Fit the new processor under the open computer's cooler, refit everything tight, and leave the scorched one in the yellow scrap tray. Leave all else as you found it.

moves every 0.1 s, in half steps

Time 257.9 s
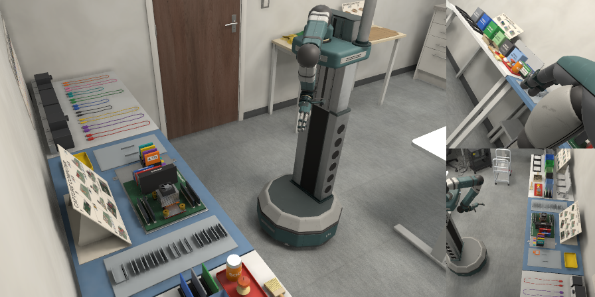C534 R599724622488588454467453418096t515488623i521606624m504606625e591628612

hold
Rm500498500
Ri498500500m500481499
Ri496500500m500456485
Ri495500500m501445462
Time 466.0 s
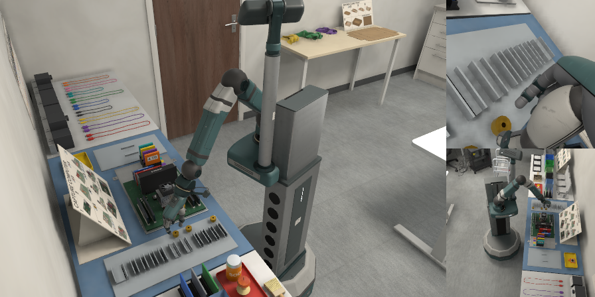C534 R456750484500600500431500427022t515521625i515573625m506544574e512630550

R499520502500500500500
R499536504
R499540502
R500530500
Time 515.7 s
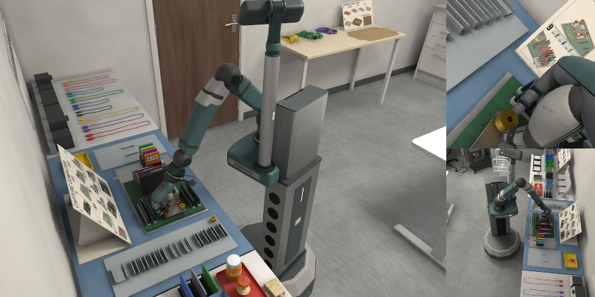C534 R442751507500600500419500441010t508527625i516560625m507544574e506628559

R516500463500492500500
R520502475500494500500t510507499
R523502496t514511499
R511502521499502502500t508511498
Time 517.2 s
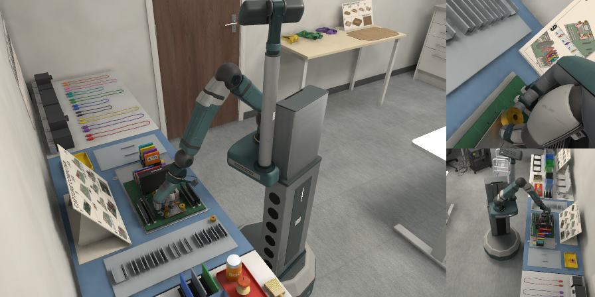C534 R443751508501600500419501441009t516529625i515563626m507544572e507628559

Rm500500497
Ri503484495m500500497
Rm500500497
Rm500500497
hold
Rm500500497
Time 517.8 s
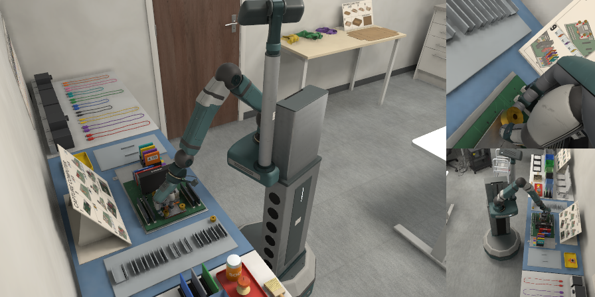C534 R443751508500600500419501441008t516530625i516563626m507544567e507628559

hold
Rm500500497
hold
hold
Rm500501498
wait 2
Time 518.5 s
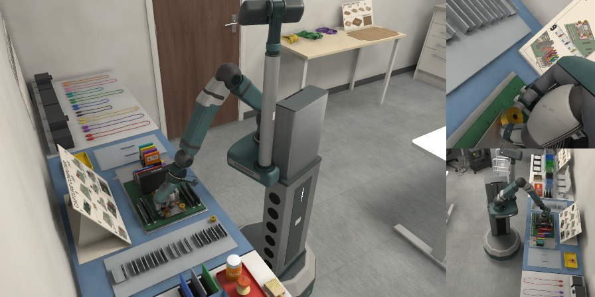C534 R443751508500600500419501441009t516530625i516563626m507545563e507628559

Rt501513496i502488496m500500501
Rt500499500i500501500m500499503
Rt499495500i500505500
Rt495497500i504504500m500500503
Rt490500500i510500500m500500503
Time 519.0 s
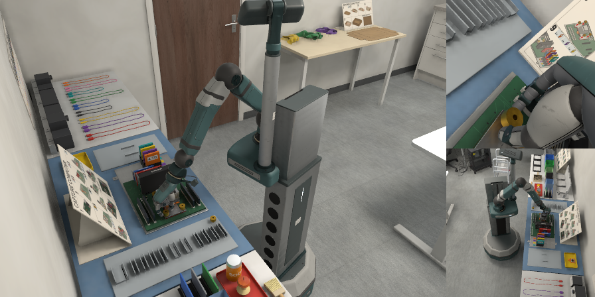C534 R443751508500600500419501441014t515526625i517566626m507544566e507628559

Rt486505500i513495500
Rt488507500i511494500m500500502
Rt497509500i504492499
Rt506513499i496488497m500500501
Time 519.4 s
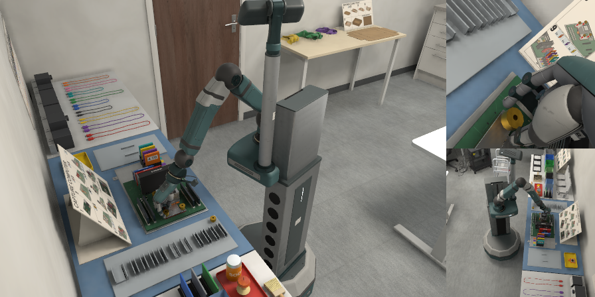C534 R443751508500600500419501441005t501532625i531560626m507544568e507628559

Rt512516497i492484495m500500501
Rt514511498i493487496
Rm500500501
Rt513511498i493488495
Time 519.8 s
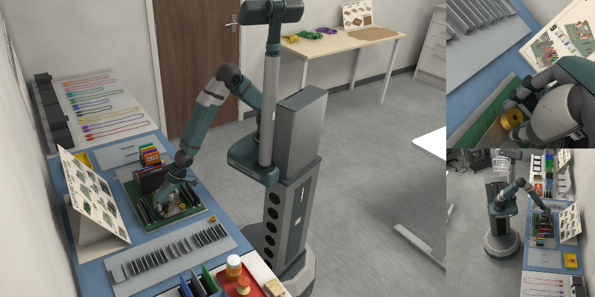C534 R443751508500600500419501441002t505534625i528557626m507544569e507628559

Rt514512497
Rt515513496i493487494
Rt516514495i494487494
Ri494486494
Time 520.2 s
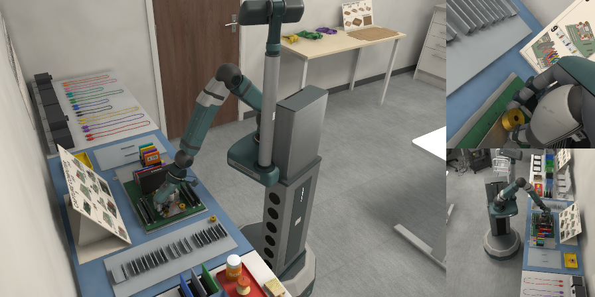C534 R444752507500600500420501441004t505533624i522560626m507544570e507628559

Rt516515495
Rt516516495i497485494
Rt512515496i499486495
Rt512508498i498493497m500500501
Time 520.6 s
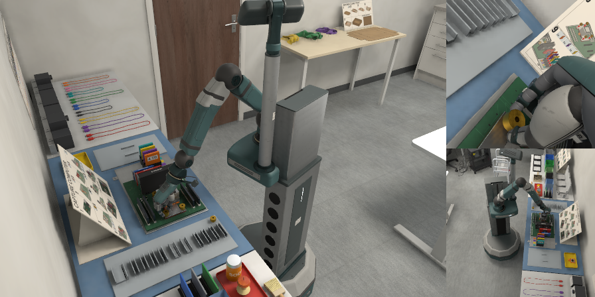C534 R444752507500600500420501440007t506531624i518561626m507544570e507628559

Rt512498500i497503499
Rt512495501i497506500
hold
Rt503498500
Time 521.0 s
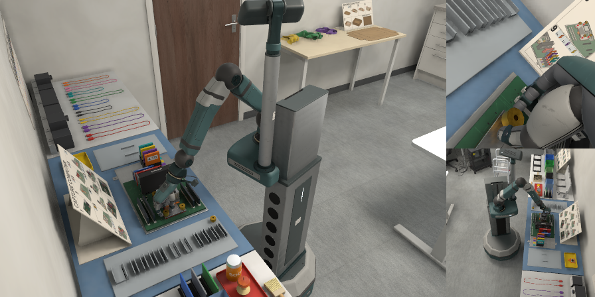C534 R443751508500600500419501441014t517526625i515566625m507544571e507628559

Rt500499500i501501500
Rt499499500
Rt499500500i500501500
Rt498500500m499500502
Rm499499503
Rt499498500i500503500
R502490501t500496500i500505500m500500502
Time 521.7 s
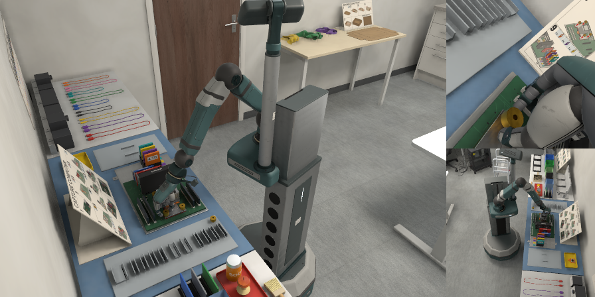C534 R443751508500600500419501441016t515525625i515568626m506543573e507628559

R502480501t500496500
R511464500
R522454498500498500500
R553462496500492500500
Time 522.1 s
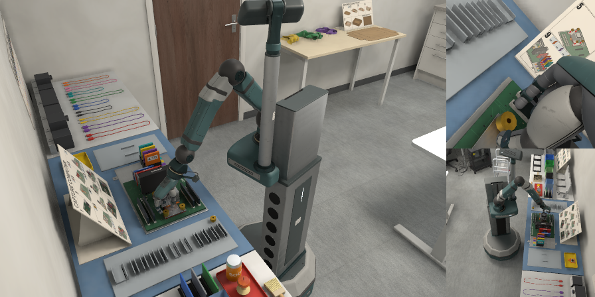C534 R445745508500600500420500440022t515521625i515572626m506544574e511624561

R583482495500488500500
R601496493500484500500
R606502491500482500500
R609504490500482500500
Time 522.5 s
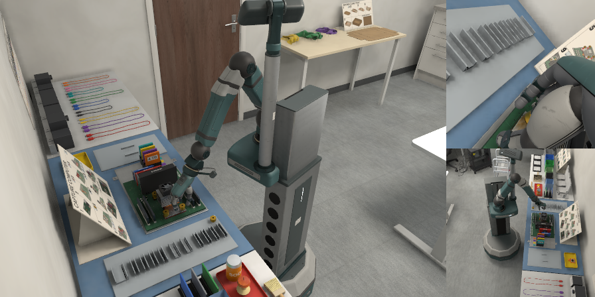C534 R464743507500600500426500432022t515521625i515572626m506544574e521619563

R610504490501480498500
R609506490501480498500
R604508490501480498500
R578522491501484498500
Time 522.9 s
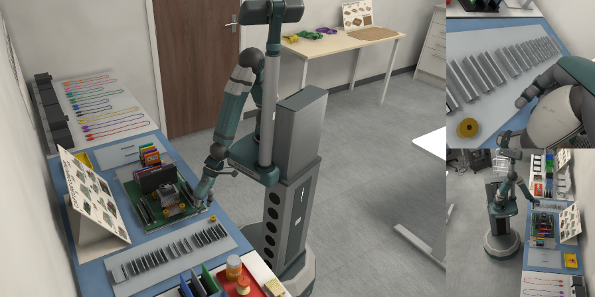C534 R485744506500600500437500423022t515521625i515572626m506544574e529615564

R547538494
R519534494498496499500
R508516496
R505502498500500500500
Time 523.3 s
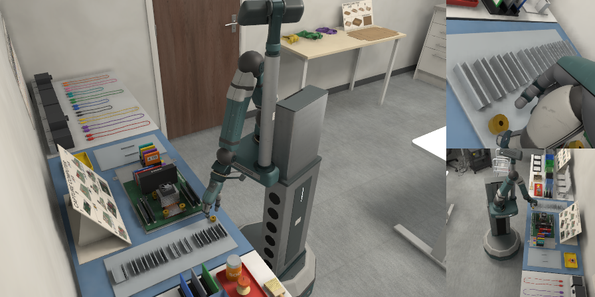C534 R491750505500600500440500420022t515521625i515572626m506544574e528617560

hold
hold
R500518500
R500536500
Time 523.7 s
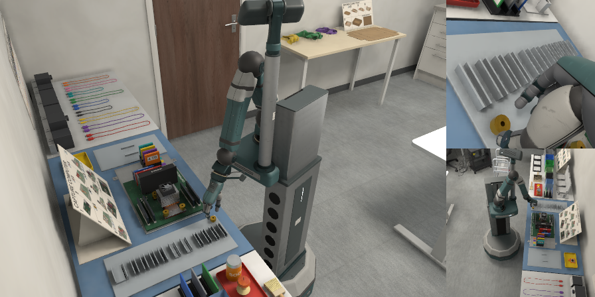C534 R491751505500600500440500420022t515521625i515572626m506544574e527618559

R500540500500500500500
R501530498
R502514501
hold
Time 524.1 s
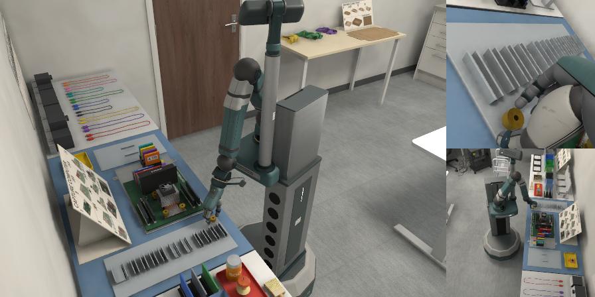C534 R491757505500600500440500420022t515521625i515572626m506544574e524622554

hold
R500500500
Rt500507500i500495500
hold
Rt500507500i500495500
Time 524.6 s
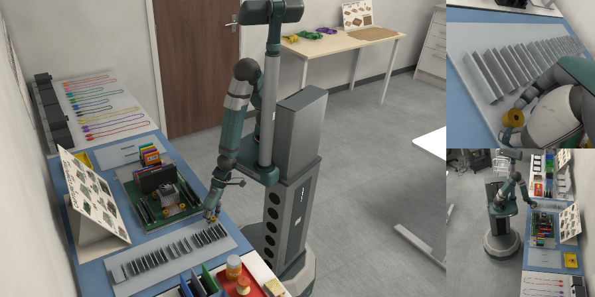C534 R491757505500600500440500420015t515527625i516568626m506544574e523622554

Rt500506500i500494500
Rt500505500i500494500
Rt500505500i500494500
Rt500503499i500497499
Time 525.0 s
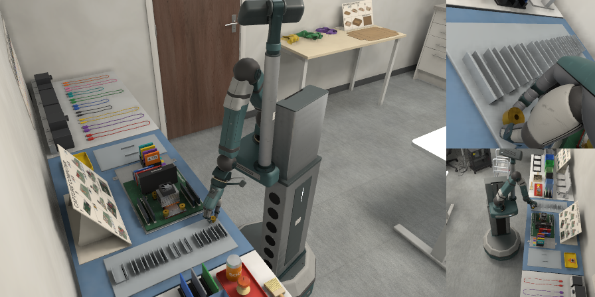C534 R491757505500600500440500420010t515530625i515565626m506544574e524622554

Rt500507498i501493498m500500498
Rm500500497
Rt500509498i501492498m500500497
Rm500500497
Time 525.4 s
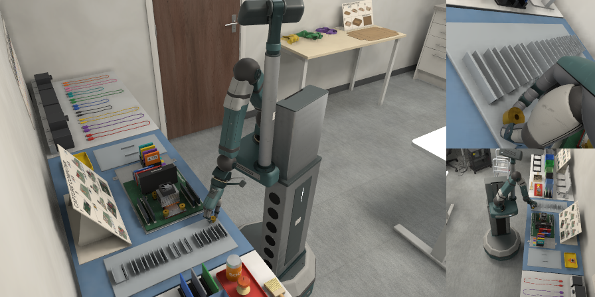C534 R491757505500600500440500420009t515531625i515564626m506544571e523622554

Rm500500497
hold
R500498500m500500497
R500484500
R497466503t501508498m500500497
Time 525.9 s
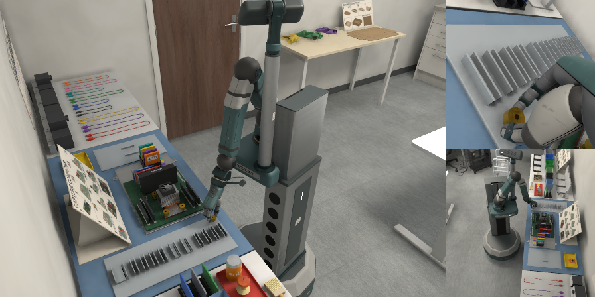C534 R491755504500600500440500420009t515531625i515564626m506544567e524621555

R482442513500506500500
R462428522500512500500
R438428534500518500500
R419436546500524500500m500501499
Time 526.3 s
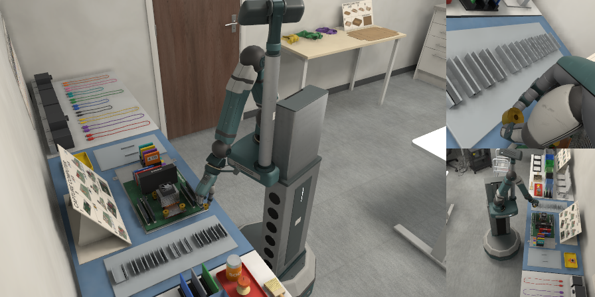C534 R482742510500600500432500426009t515531625i515564626m506544566e529614566

R408442551500526500500
R405442554500526500500
R407444559502526501500
R408452568502526501500
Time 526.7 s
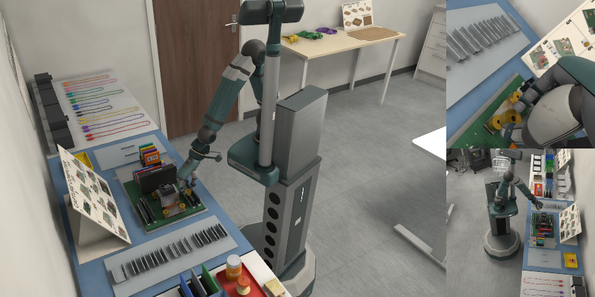C534 R464730520501600500420500440009t515531625i515564626m506545565e531612575

R412468580502528501500
R418484593502528501500
R424498600501528503500
R430516595501526503500
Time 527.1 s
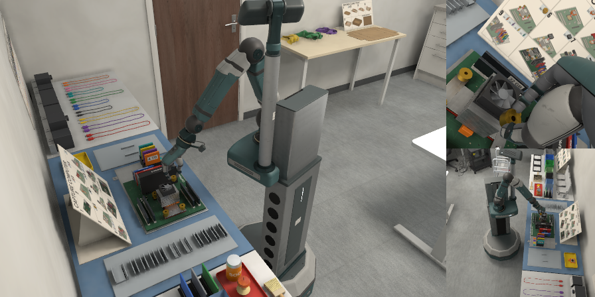C534 R449727537500600500410500457009t515531625i515564626m506545565e529611580

R451554569500518500500
R473588539500510500500
R489596517
R497578507
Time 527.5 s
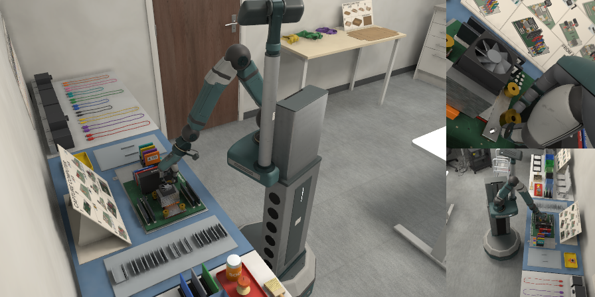C534 R443743544501600500407501463009t515531625i515564626m506545565e516617577

R500544504
hold
hold
R501500503500500500500
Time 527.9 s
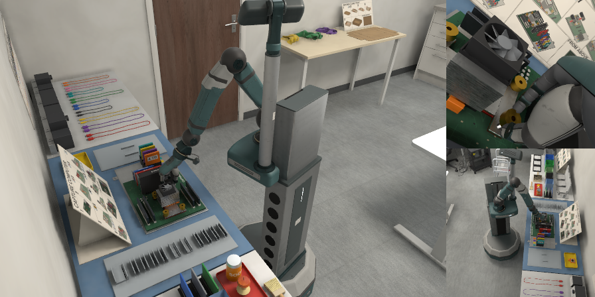C534 R444747544500600500407500463009t515531625i515564626m506545565e512619576

hold
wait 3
R500504500
R500508500
R500508500
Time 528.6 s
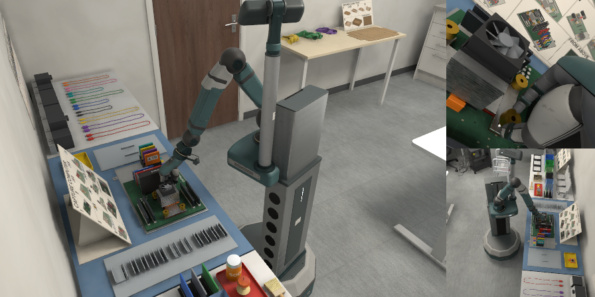C534 R444748544500600500407500463009t515531625i515564626m506545565e511620576

R500508500
R500506500
R500506500
hold
